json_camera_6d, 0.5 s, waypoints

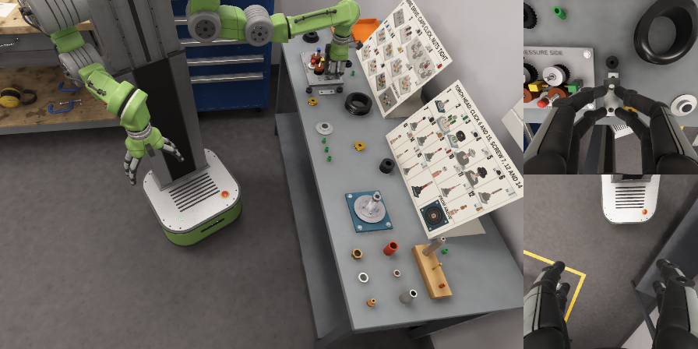R -312 -27 962, -3 55 84, 83 -45 32, 126, tips 18 -74 147, 18 74 147, -18 74 147, -18 -74 147. L 279 -399 1306, -2 55 84, 12 83 -54, 9, tips 19 12 145, 18 -13 145, -18 -13 146, -18 14 146. Base. Camera 1761, 2 -55 -83
{"right": {"position": [-0.312, -0.027, 0.962], "rotation": [-0.553, -0.706, 0.444, 0.833, -0.451, 0.320], "gripper": 0.126, "thumb": [0.018, -0.074, 0.147], "index": [0.018, 0.074, 0.147], "middle": [-0.018, 0.074, 0.147], "ring": [-0.018, -0.074, 0.147]}, "left": {"position": [0.279, -0.399, 1.306], "rotation": [0.993, -0.086, 0.085, 0.118, 0.834, -0.539], "gripper": 0.009, "thumb": [0.019, 0.012, 0.145], "index": [0.018, -0.013, 0.145], "middle": [-0.018, -0.013, 0.146], "ring": [-0.018, 0.014, 0.146]}, "base": [0.000, 0.000, 0.000]}

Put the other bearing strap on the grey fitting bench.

{"right": {"position": [-0.312, -0.027, 0.962], "rotation": [-0.545, -0.709, 0.447, 0.838, -0.446, 0.315], "gripper": 0.126, "thumb": [0.018, -0.074, 0.147], "index": [0.018, 0.074, 0.147], "middle": [-0.018, 0.074, 0.147], "ring": [-0.018, -0.074, 0.147]}, "left": {"position": [0.282, -0.319, 1.321], "rotation": [0.993, -0.088, 0.083, 0.119, 0.830, -0.545], "gripper": 0.000, "thumb": [0.019, 0.003, 0.141], "index": [0.018, 0.003, 0.138], "middle": [-0.018, 0.005, 0.138], "ring": [-0.018, -0.006, 0.137]}, "base": [0.000, -0.001, 0.000]}
